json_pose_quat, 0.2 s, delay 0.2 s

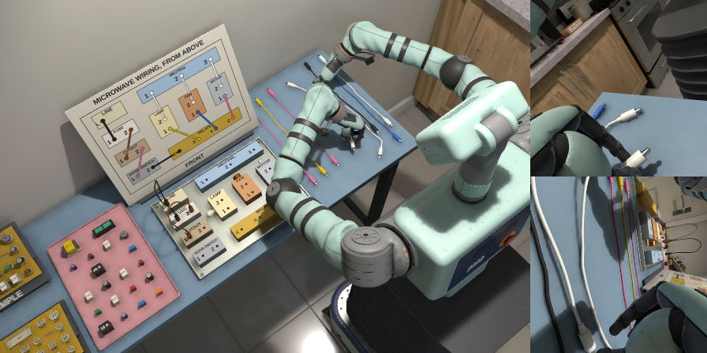R 649 -103 40, 47 16 -87, -32 95 0, 9, tips 13 24 105, 13 54 105, 6 37 62. L 417 -46 33, -16 9 -98, 49 87 0, 2, tips 13 -28 104, 13 -48 105, 5 -37 56. Base. Camera -118 554 1289, 42 -23 -88, -58 -81 -6
{"right": {"position": [0.649, -0.103, 0.040], "rotation": [0.251, -0.154, 0.955, 0.043], "gripper": 0.009, "thumb": [0.013, 0.024, 0.105], "index": [0.013, 0.054, 0.105], "middle": [0.006, 0.037, 0.062]}, "left": {"position": [0.417, -0.046, 0.033], "rotation": [0.087, -0.251, -0.964, -0.022], "gripper": 0.002, "thumb": [0.013, -0.028, 0.104], "index": [0.013, -0.048, 0.105], "middle": [0.005, -0.037, 0.056]}, "base": [0.000, 0.000, 0.000]}

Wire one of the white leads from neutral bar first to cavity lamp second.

{"right": {"position": [0.651, -0.102, 0.040], "rotation": [0.252, -0.154, 0.955, 0.042], "middle": [0.006, 0.036, 0.062]}, "left": {"gripper": 0.001, "thumb": [0.014, -0.034, 0.103], "index": [0.014, -0.043, 0.104]}}
